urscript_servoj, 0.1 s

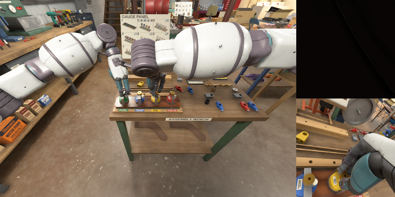R joints 135 31 -97 121 60 -104 118, 687 -38 104, 5 -3 -100, 85 -53 5, 18, tips 20 39 153, 34 78 154, 9 78 154. L joints 113 38 -68 90 120 -105 -87, 688 132 103, -4 -3 -100, 82 57 -5, 17, tips 22 -38 152, 34 -75 154, 9 -76 153. Torso joints 276. Base. Head 0 43. Camera 262 0 450, 73 0 -68, 0 -100 0
servoj([2.3531, 0.5435, -1.6924, 2.1081, 1.0480, -1.8205, 2.0608]) # right
rq_move(216) # right
set_thumb([0.020, 0.039, 0.153]) # right
set_index([0.034, 0.078, 0.154]) # right
set_middle([0.009, 0.078, 0.154]) # right
servoj([1.9690, 0.6699, -1.1839, 1.5642, 2.0929, -1.8301, -1.5190]) # left
rq_move(219) # left
set_thumb([0.022, -0.038, 0.152]) # left
set_index([0.034, -0.075, 0.154]) # left
set_middle([0.009, -0.076, 0.153]) # left
set_torso([0.276])
set_base([0.000, 0.000, 0.0000])
set_head([0.0014, 0.7502])

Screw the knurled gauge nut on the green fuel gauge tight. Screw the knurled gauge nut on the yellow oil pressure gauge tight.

servoj([2.3600, 0.5847, -1.6910, 2.1424, 1.0124, -1.7432, 1.9450]) # right
rq_move(215) # right
set_index([0.034, 0.077, 0.155]) # right
servoj([1.9602, 0.7010, -1.1673, 1.5957, 2.0898, -1.7567, -1.4149]) # left
rq_move(224) # left
set_thumb([0.022, -0.039, 0.152]) # left
